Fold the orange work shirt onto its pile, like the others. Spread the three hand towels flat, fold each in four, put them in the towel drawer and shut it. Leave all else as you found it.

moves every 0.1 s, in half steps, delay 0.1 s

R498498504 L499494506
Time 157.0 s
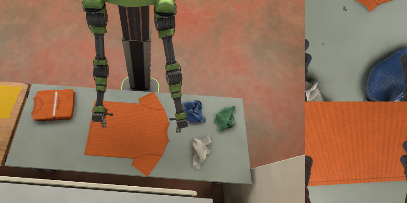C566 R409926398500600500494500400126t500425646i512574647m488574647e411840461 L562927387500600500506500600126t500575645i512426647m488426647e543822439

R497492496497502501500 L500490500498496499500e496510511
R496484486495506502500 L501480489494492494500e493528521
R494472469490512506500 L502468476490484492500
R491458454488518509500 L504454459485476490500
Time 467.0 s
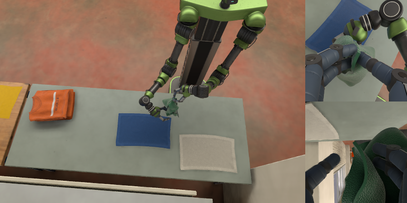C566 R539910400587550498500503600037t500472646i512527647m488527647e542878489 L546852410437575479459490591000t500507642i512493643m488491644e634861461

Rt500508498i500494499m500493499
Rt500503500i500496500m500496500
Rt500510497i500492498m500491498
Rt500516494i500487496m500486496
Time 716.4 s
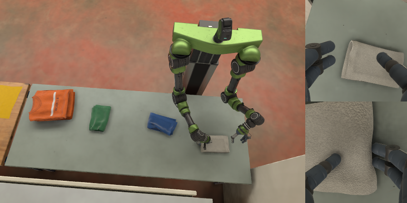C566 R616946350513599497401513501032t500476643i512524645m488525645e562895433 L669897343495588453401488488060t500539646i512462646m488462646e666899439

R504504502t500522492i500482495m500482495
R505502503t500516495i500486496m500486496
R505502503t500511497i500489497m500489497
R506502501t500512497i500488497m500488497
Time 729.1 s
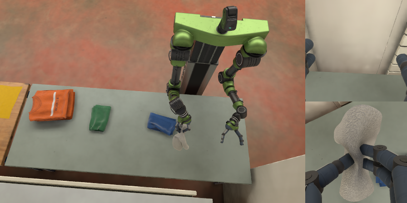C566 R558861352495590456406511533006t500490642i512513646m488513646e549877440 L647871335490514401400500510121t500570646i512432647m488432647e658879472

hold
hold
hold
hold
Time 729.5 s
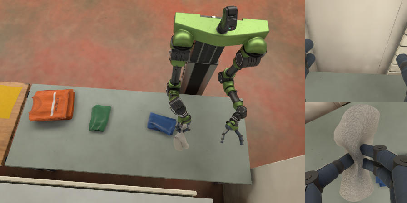C566 R558861352495590456406511533006t500490642i512513646m488513646e549877440 L647871335490514401400500510121t500570646i512432647m488432647e658879472

hold
hold
hold
hold
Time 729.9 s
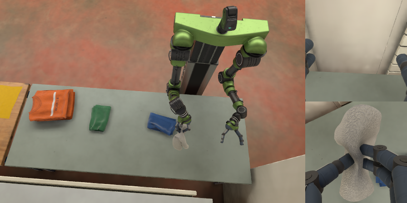C566 R558861352495590456406511533006t500490642i512513646m488513646e549877440 L647871335490514401400500510121t500570646i512432647m488432647e658879472

hold
hold
hold
hold
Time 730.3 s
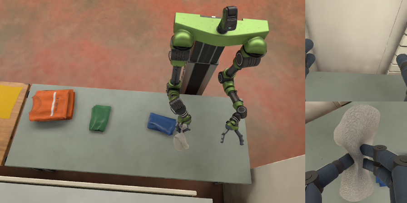C566 R558861352495590456406511533006t500490642i512513646m488513646e549877440 L647871335490514401400500510121t500570646i512432647m488432647e658879472

hold
hold
hold
hold
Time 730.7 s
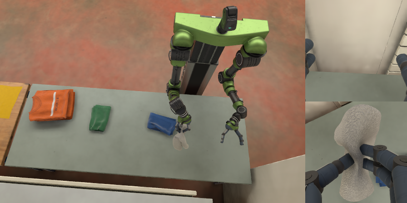C566 R558861352495590456406511533006t500490642i512513646m488513646e549877440 L647871335490514401400500510121t500570646i512432647m488432647e658879472

hold
hold
hold
hold
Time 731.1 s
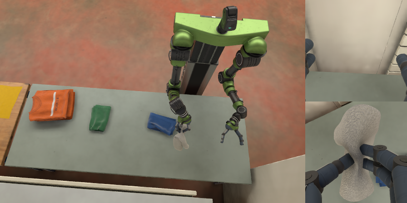C566 R558861352495590456406511533006t500490642i512513646m488513646e549877440 L647871335490514401400500510121t500570646i512432647m488432647e658879472

hold
hold
hold
hold
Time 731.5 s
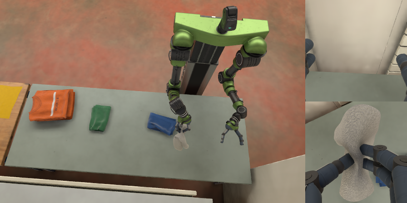C566 R558861352495590456406511533006t500490642i512513646m488513646e549877440 L647871335490514401400500510121t500570646i512432647m488432647e658879472

hold
hold
hold
B498497499
B493492498
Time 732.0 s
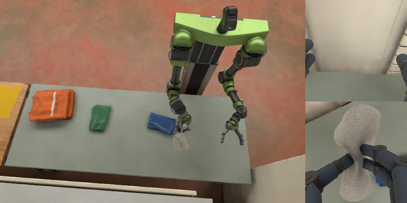C566 R558861352495590456406511533006t500490642i512513646m488513646e548877440 L647871335490514401400500510121t500570646i512432647m488432647e657879473

B487485497
L493496508498502499500 B481478495
L492494510 B475472493
B470467491
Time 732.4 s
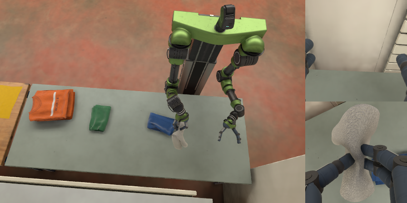C566 R551861360494590456407511534006t500490642i512513646m488513646e540877450 L639871341488514402401500512121t500570646i512432647m488432647e649879481

B466462490
B463457489
B459454489
B457452488
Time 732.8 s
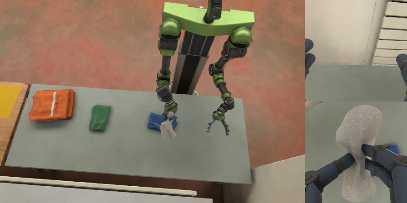C566 R531861379493590456408511537006t500490642i512513646m488513646e522877470 L619871358485514402401500515121t500570646i512432647m488432647e632879497

B455450487
B455449487
B455449487
B455449487
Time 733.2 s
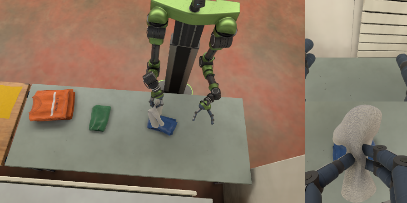C566 R507861405492590456409511541006t500490642i512513646m488513646e502877496 L594871380481514403402500519121t500570646i512432647m488432647e613879519

B456451488
B459454489
B463458489
B467462490
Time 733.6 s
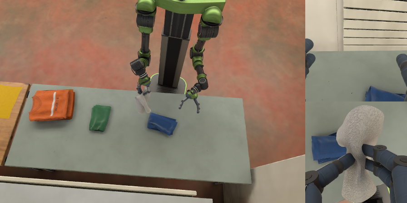C566 R484861430490590457411512544006t500490642i512513646m488513646e484877520 L571871402478514403403501523121t500570646i512432647m488432647e596879539

B471467492
B475472493
B480478494
B486484496
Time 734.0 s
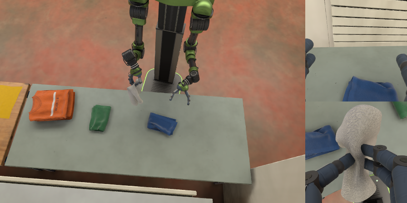C566 R471861446489590457412512546006t500490642i512513646m488513646e473877535 L556871417475514404403501525121t500570646i512432647m488432647e586879551

B493491498
hold
B502496498
B504491495
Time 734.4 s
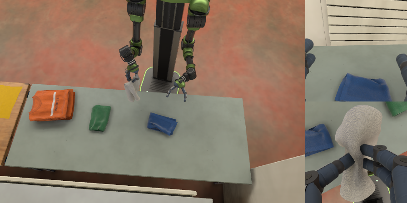C566 R467861450489590457412512547006t500490642i512513646m488513646e471877538 L553871420475514404403501526121t500570646i512432647m488432647e583879553

B506484491
B507478488
B509472485
B511467482
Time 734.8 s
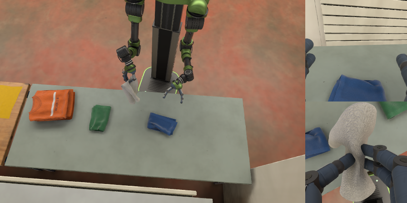C566 R457861451487590458414511549006t500490642i512513646m488513646e460877540 L541871418472514405404500529121t500570646i512432647m488432647e573879551

B513463479
B515458477
B516454474
B517450472
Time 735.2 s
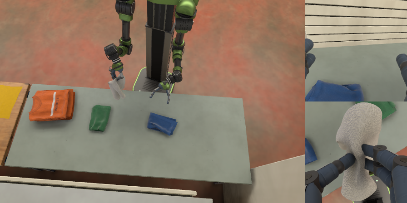C566 R431861455484590459417511555006t500490642i512513646m488513646e439877544 L513871417465514407406500535121t500570646i512432647m488432647e553879547

B518446470
B519442468
B520439466
B521437464
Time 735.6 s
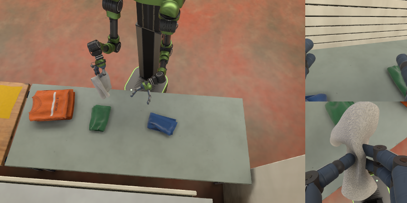C566 R394861465481590460423511563006t500490642i512513646m488513646e411877552 L472871419457514411410500544121t500570646i512432647m488432647e524879544

B522435463
B523433463
B523432463
B522431462
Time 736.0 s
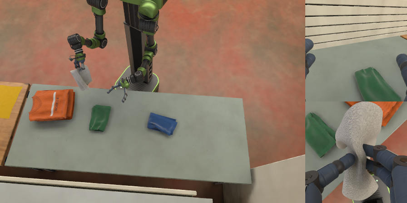C566 R353861480476590463431511571006t500490642i512513646m488513646e379877565 L425871425447514416416500554121t500570646i512432647m488432647e490879544

R500498504 B522431461
B522432462
B522433463
B522434463
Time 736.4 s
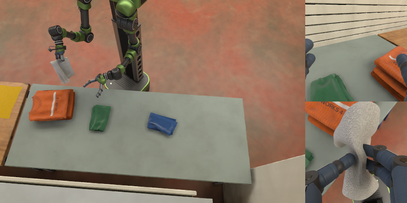C566 R312861501472590465439512579006t500491642i512513646m488513646e348877582 L377871438438514423422501563121t500570646i512432647m488432647e456879548

B522436464
B521438466
B520441468
B519445469
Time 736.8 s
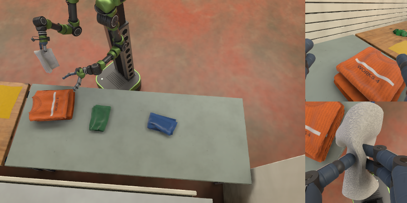C566 R276861524469590469448512585006t500491642i512513646m488513646e321877600 L334871455430514430430501571121t500570646i512432647m488432647e425879556

B517448471
B516452473
B515456475
B514461478
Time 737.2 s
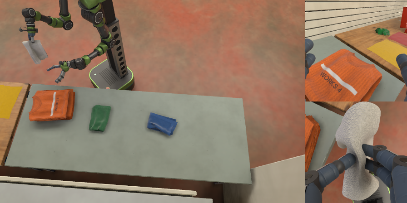C566 R249861546466590471456512589006t500491642i512513646m488513646e302877617 L301871472424514437436501577121t500570646i512432647m488432647e402879564

B512466481
B510472484
B508477487
B506482490
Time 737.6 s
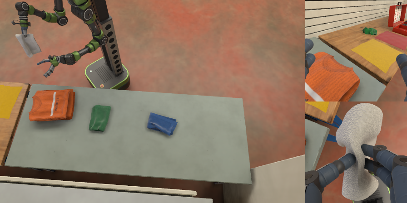C566 R233861561465590473461512591006t500491641i512513646m488513646e291877628 L281871484420514441441501580121t500570646i512432647m488432647e388879569

B504488493
B502494497
hold
hold
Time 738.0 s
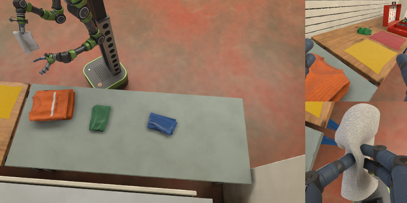C566 R229861566464590474462512592006t500491641i512513646m488513646e288877631 L275871488419514442442501581121t500570646i512432647m488432647e385879571

hold
hold
hold
hold
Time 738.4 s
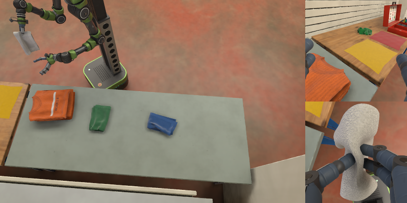C566 R229861565464590474462511592006t500491641i512513646m488513646e288877631 L276871487419514442442500581121t500570646i512432647m488432647e385879571

hold
hold
hold
hold
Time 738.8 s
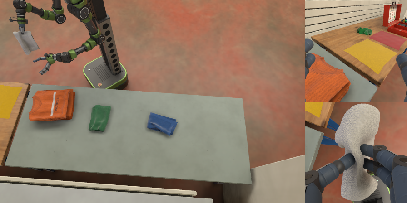C566 R229861565464590474462511592006t500491641i512513646m488513646e288877631 L275871487419514442442500581121t500570646i512432647m488432647e385879571

hold
B500500503
B499501509
B499501516
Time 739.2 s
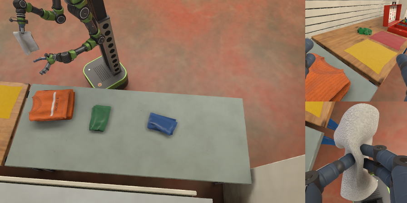C566 R229861564464590474462512592006t500491641i512513646m488513646e288877630 L276871487420514442441500581121t500570646i512432647m488432647e385879571

B499502522
B498502529
B497503535
B497503540
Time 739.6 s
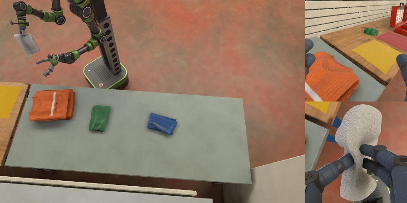C566 R234861555466590471455512589006t500491641i512513646m488513646e288877624 L287871481424514436435500576121t500570646i512432647m488432647e390879574

B497504546
Ri500482492 B497504552
B496504557
B496504561
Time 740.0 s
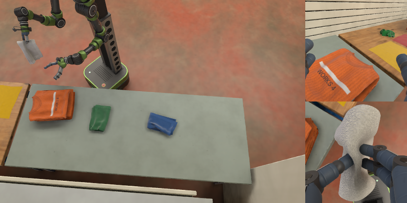C566 R247861537471590467443512581006t500491642i512513646m488513646e290877612 L310871472435514426425500566121t500570646i512432647m488432647e398879579

B495505565
B495505569
B495505573
B495505576
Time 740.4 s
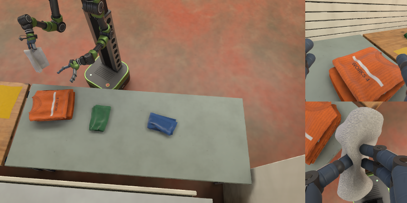C566 R267861516478590462427512568006t500490642i512513646m488513646e294877598 L342871465451514414413500549121t500570646i512432647m488432647e407879588

B495506578
Rt500518491 B494506580
B494506582
Ri500481492 B494506583
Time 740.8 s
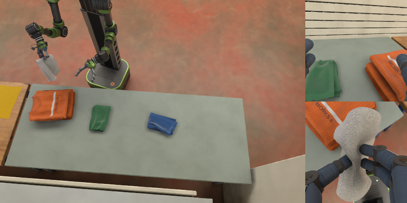C566 R297861496488590458413511548005t500490642i512513646m488512646e303877583 L382871465473514405404500527121t500570646i512432647m488432647e415879600

B494506584
B494506584
Rm500482492 B494506583
B494506582
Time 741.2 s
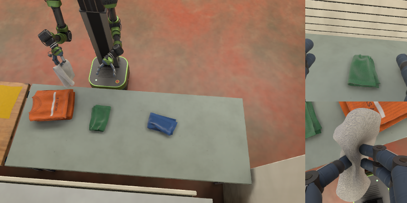C566 R333861485499590456404511525005t500490642i512513646m488512646e317877570 L423871476499514401400500501121t500570646i512432647m488432647e420879615

B495505580
B495505578
B495506576
B495506573
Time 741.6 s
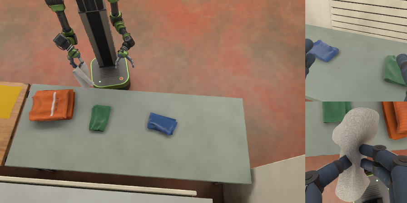C566 R368861482510590457401511500005t500490642i512513646m488512646e332877561 L458871496523514404403500477121t500570646i512432647m488432647e422879630

B495505570
B495504566
B496504561
B496504557
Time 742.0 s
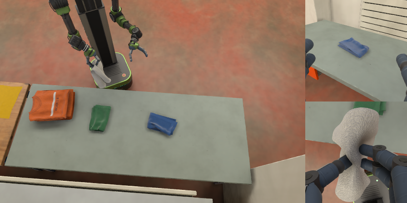C566 R399861487519590460403511480005t500490642i512513646m488512646e346877556 L483871519543514411410500457121t500570646i512432647m488432647e419879642

B496504552
R499498502500498500500 B497504546
R499498502 B498503541
B498503535
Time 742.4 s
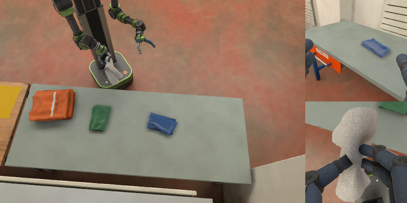C566 R419861495525590464407511465005t500490642i512513646m488512646e356877555 L498871539556514418417500444121t500570646i512432647m488432647e417879651

B498502529
B498502522
B499501516
B499501510
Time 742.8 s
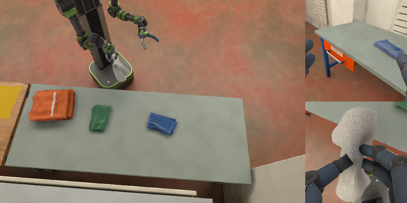C566 R430861500528590466411511457005t500490642i512513646m488511645e362877555 L505871551562514423422500437121t500570646i512432647m488432647e415879655

hold
hold
hold
hold
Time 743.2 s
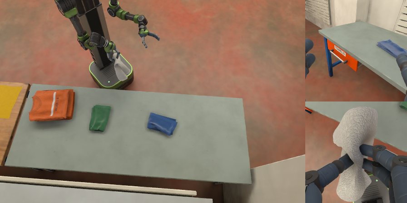C566 R432861501528590466411511456005t500490642i512513646m488511645e362877555 L506871553563514424423500436121t500570646i512432647m488432647e415879655

hold
B501503499
B502508497
B503513494
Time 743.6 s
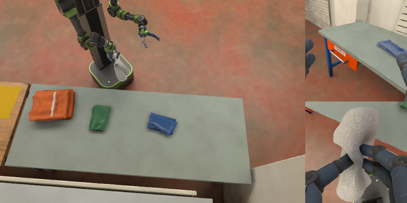C566 R432861501528590466411512456005t500490642i512513646m488511645e363877555 L506871553563514424423501436121t500570646i512432647m488432647e416879656

B504518492
B506523489
B507527487
B508531485
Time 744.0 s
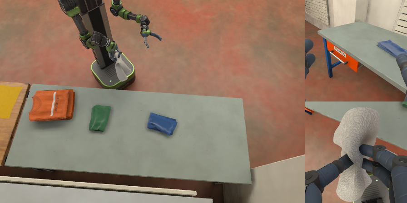C566 R436861503527590465410512459005t500490642i512513646m488511645e370877560 L512871553561514422421501439121t500570646i512432647m488432647e426879659

B509535483
B510539481
B511543479
B512547478
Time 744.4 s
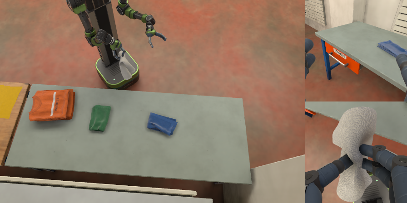C566 R445861507526590464408512463005t500490642i512512646m488512646e382877568 L523871552557514419418501443121t500570646i512432647m488432647e444879663

B513551476
B514554474
B516557472
B516559471
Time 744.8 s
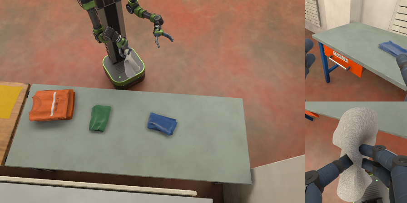C566 R457861512523590462405511470005t500490642i512512646m488512646e400877577 L539871551550514415414501449121t500570646i512432647m488432647e469879668

B517562470
B517564470
B518566469
B518567468
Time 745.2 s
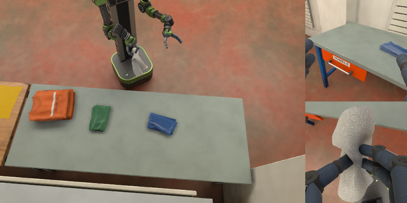C566 R473861516519590460403511479005t500490642i512512646m488512646e422877587 L557871548542514410409501458121t500570646i512432647m488432647e499879671

B519569466
B519570466
B519570466
B519570466
